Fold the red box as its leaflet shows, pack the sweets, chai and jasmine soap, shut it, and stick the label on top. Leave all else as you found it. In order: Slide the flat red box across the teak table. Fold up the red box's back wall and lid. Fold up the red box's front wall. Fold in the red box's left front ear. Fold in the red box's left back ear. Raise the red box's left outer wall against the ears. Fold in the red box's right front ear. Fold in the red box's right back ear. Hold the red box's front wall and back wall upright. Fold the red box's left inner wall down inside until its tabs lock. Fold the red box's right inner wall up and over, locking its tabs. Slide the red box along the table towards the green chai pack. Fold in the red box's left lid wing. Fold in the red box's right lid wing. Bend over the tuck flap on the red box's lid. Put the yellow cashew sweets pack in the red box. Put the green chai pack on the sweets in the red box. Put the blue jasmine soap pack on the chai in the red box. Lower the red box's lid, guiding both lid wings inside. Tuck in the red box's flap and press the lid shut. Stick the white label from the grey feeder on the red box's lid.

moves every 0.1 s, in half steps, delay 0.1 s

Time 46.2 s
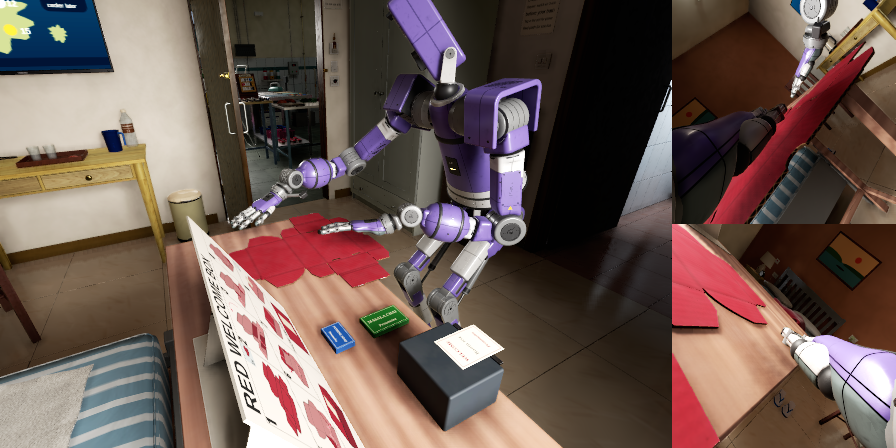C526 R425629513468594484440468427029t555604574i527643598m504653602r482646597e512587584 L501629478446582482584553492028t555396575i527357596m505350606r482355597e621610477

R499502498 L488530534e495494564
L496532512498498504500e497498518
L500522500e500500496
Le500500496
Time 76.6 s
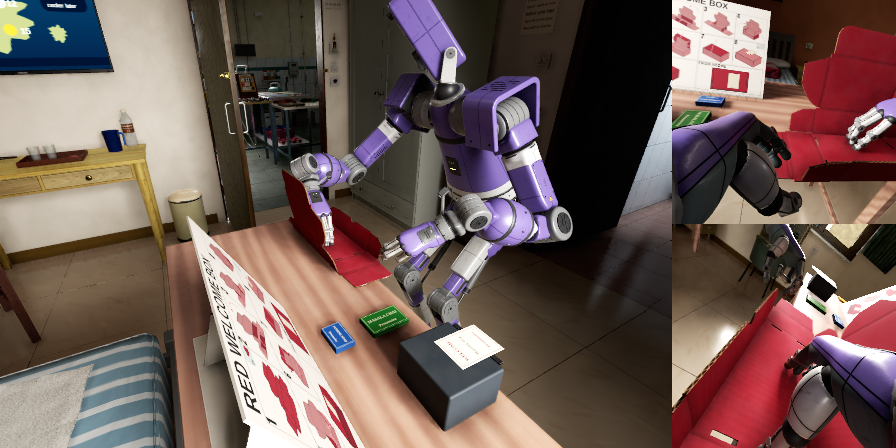C526 R484618483499600498538498408096t516492623i521606624m504607625r487607622e510589564 L530610441455572553578503562037t515479625i523426626m506427626r490460566e638601454

L458510545t501492498i500505499m500505498r500499499
L457508525t500499500i500502500m500501500r500499500
Rm500498502 L446504496500502500500t500501500
L439502486500510500500
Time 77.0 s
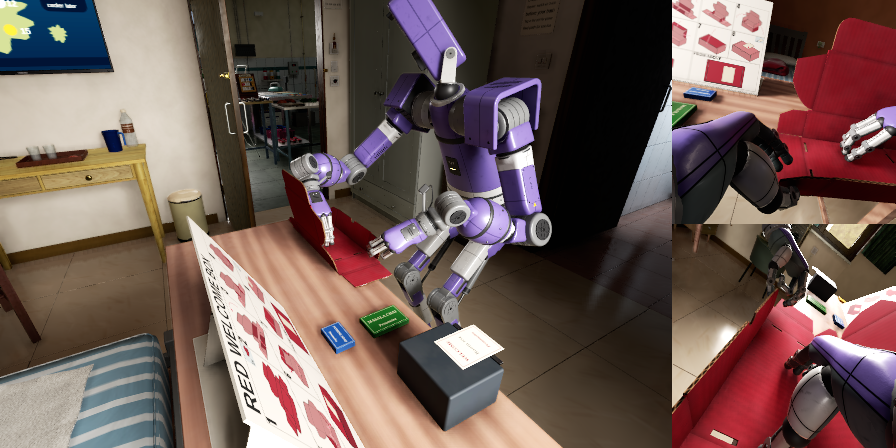C526 R484618483500600498538498408096t516492623i521606624m504607625r487607622e510589564 L521611448453571552574500567026t515473624i524432625m506432625r490459566e629606459

L439502496500520500500
Rt501500500 L444502512500530500500
L450502522500534500500
L459502533500536500500
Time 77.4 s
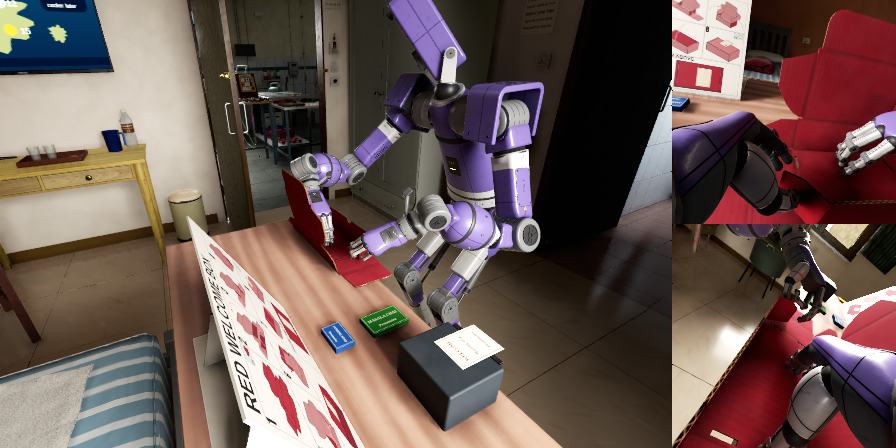C526 R484618483500600498538498408096t516492623i521606624m504607625r487607622e510589564 L509611447460571558583500556031t514476624i524431625m506431625r490459566e616605450

L470502538500538500500
Rm500497502 L480500543500538500500t502498500
L489500550500538500500
L501502554500538500500
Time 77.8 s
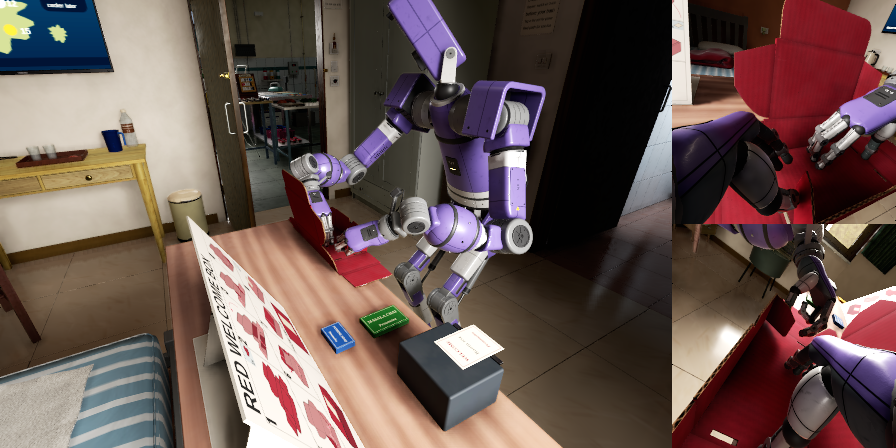C526 R484618483500600498538498408096t516492623i521606624m504607625r487607622e510589564 L503611456478571567595500532030t514476624i524431625m506431625r490459566e607603443

L510502553500536500500
L509500532500522500500
Lt501501501
hold
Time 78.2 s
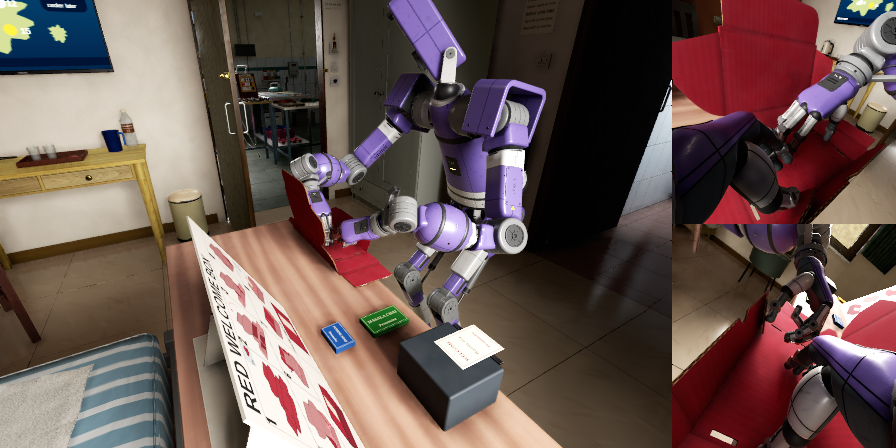C526 R484618483500600498538498408096t516492623i521606624m504607625r487607622e510589564 L505611466493571570600500509029t515474624i524431625m506431625r490459566e602601442

L496502493t501502501
L484500467502488499500t501502500e495502503
L474498436500476500500
L482498415500470500500
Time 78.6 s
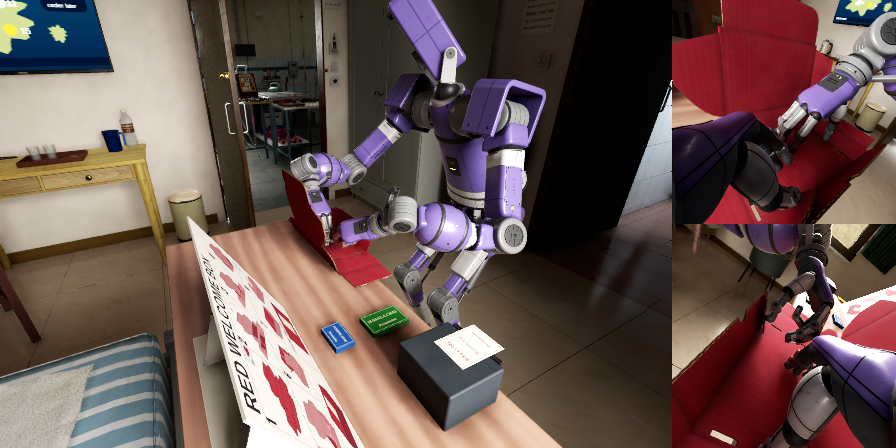C526 R484618483500600498538498408096t516492623i521606624m504607625r487607622e510589564 L504611463492571570599500512030t516475625i524431625m506431625r490459566e602601442

L495496409500470500500t499500500
L507496406500474500500
L511496408500478500500
L509496409
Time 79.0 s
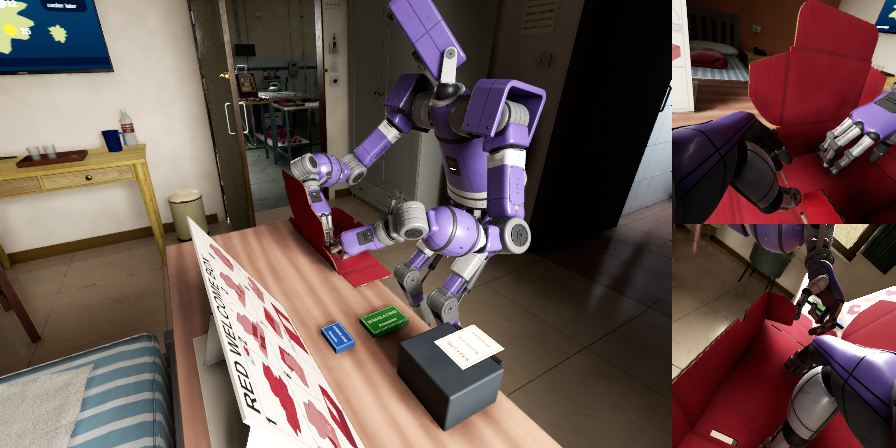C526 R484618483500600498538498408096t516492623i521606624m504607625r487607622e510589564 L502610445478571567595500531030t516476625i524431625m506431625r490459566e604600439

L502496414
L484498432
L465502463
L456506490
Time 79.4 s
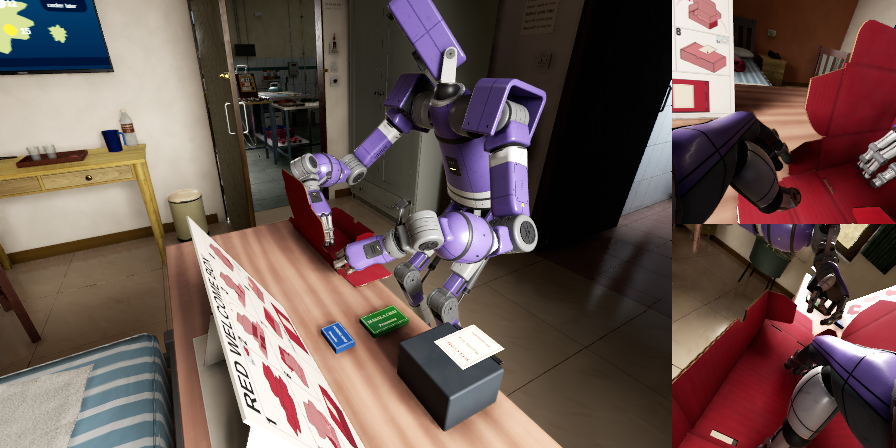C526 R484618483500600498538498408096t516492623i521606624m504607625r487607622e510589564 L502609428474571566593500536030t515476625i524431625m506431625r490459566e603596433

Rt500500499 L458508508500502500500
Rt500500499 L467510530500508500500
L479510546500512500500
L509506549498504501500
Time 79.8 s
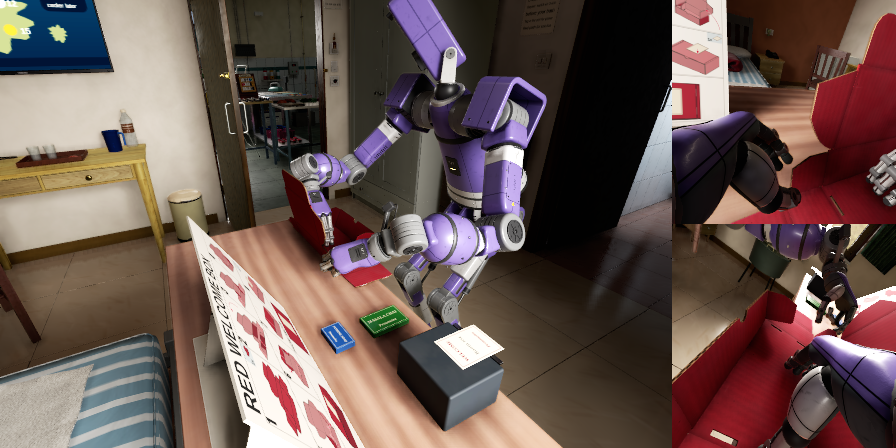C526 R484618483500600497538498408096t516492622i521606624m504607625r487607622e510589564 L494610429476571567594500534030t515476625i524431625m506431625r490459566e595595433

Rt500500501 L535504544500492500500
L545502542500480500500
L538504549500474500500e559534546
L522504557502470499500i500502500e544536560
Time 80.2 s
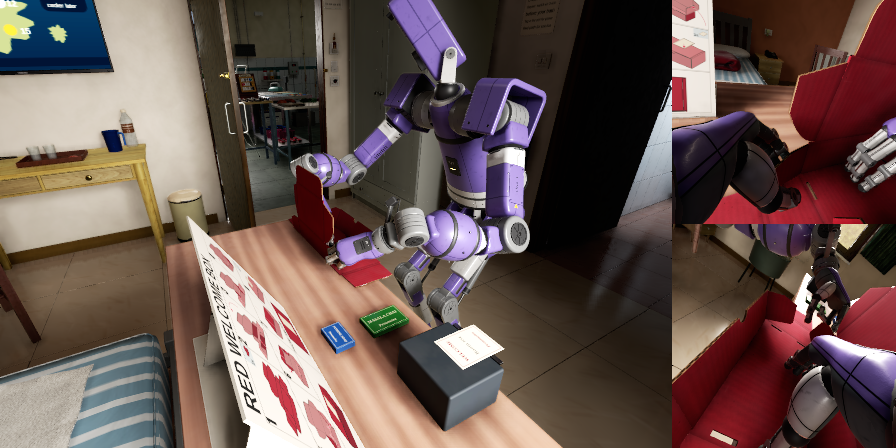C526 R484618483500600497538498408096t516492623i521606624m504606625r487607622e510589564 L499611438473571565593500538031t515476625i524429626m506431625r490459566e602599437

L504504556502466499500
L492504555500464500500i500503500
L481502549500464500500i500503499
L471502544502462499500i500502499
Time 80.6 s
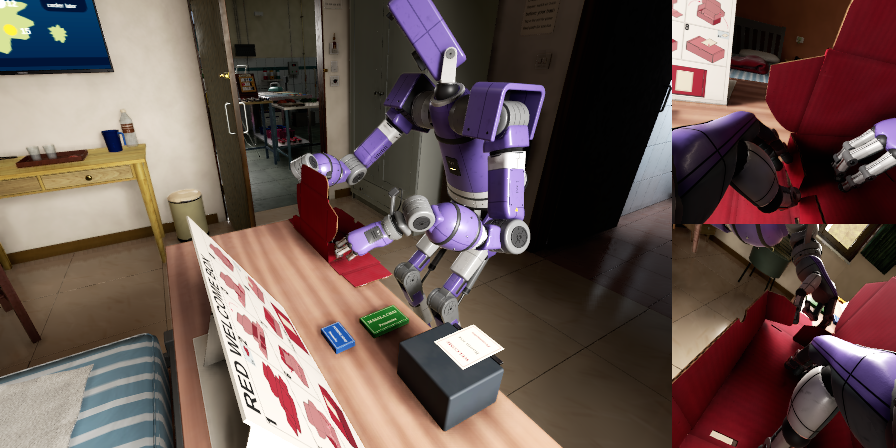C526 R484618483500600498538498408096t516492623i521606624m504606625r487607622e510589564 L501611449459571557581501558029t516475625i523430626m506431625r490459566e609606451

L461502539502462499500e466518573
L451502531500462500500e459508552
L446500522500464500500e456502532
L462500512500478500500i501499501e468500517
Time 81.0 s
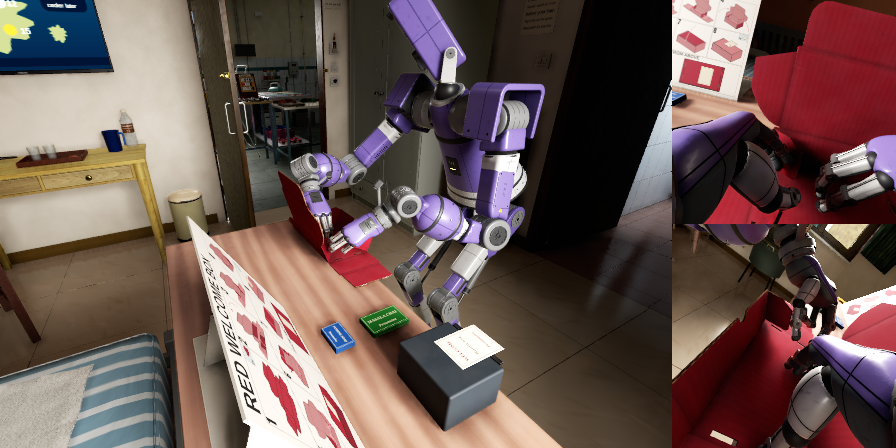C526 R484618483500600498538498408096t516492623i521606624m504606625r487607622e510589564 L494611457445571544562500578029t515475625i523433625m506431625r490459566e603610465

Li501498501e487500506
hold
L503500498i500498500
L531488500500510500500e533494455
